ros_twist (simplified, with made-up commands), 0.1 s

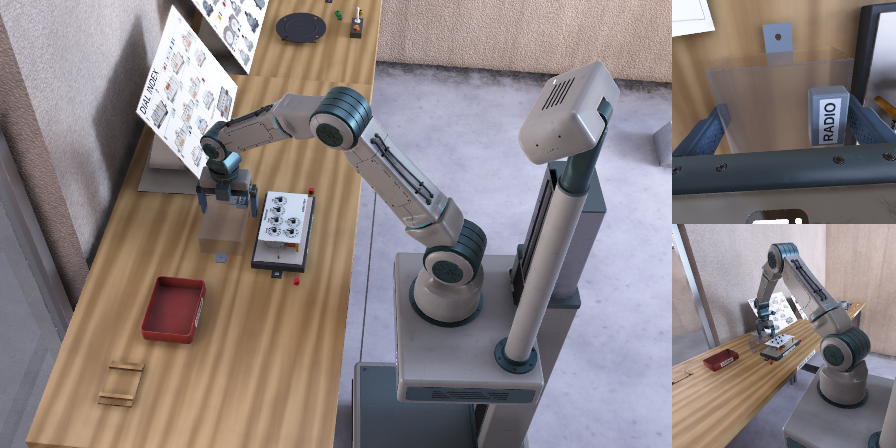R 566 -227 37, 0 0 -100, -100 8 0, 110. Base. Camera 309 1080 1489, 0 -66 -75, -100 -2 2

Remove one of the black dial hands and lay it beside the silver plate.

twist: {linear: {x: 0.006, y: -0.004, z: 0.132}, angular: {x: 0.00, y: 0.00, z: 0.00}}
gripper: {position: 0.110}
cmd_vel: {linear: {x: 0.000, y: 0.000}, angular: {z: 0.00}}
